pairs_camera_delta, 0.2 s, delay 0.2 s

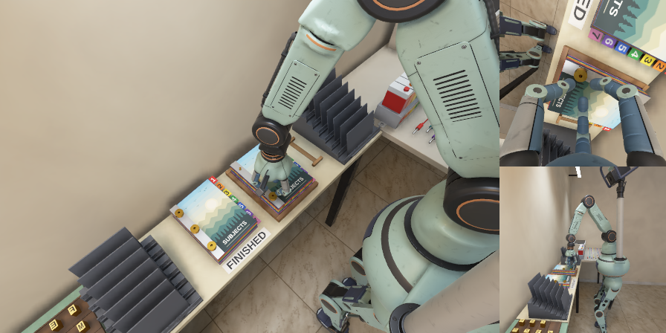R 64 53 816, 6 57 82, -62 -63 48, 27, tips 0 -22 147, 19 10 146, -19 11 146. Base. Camera 803, -6 -57 -82

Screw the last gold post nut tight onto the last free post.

position x=+5 y=-50 z=+23 rotation rx=-1.6 ry=-13.7 rz=-20.4 grip=+1 thumb thumb_x=+0 thumb_y=+0 thumb_z=+0 index index_x=+0 index_y=+0 index_z=+1 middle middle_x=+0 middle_y=+0 middle_z=+0 | base forward=+0 left=+0 turn_left=+0.0
